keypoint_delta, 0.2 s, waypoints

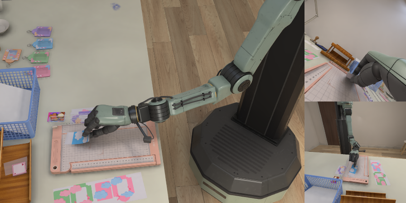R -209 1120 812, -70 71 -8, -70 -71 -8, 0, tips 19 48 149, 22 66 151, 8 53 80, -13 50 71. Camera 1173, 1 76 65, 100 -1 0

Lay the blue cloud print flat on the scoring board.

R499500499503502501503502501t500508498i501491497m500500501r500500500
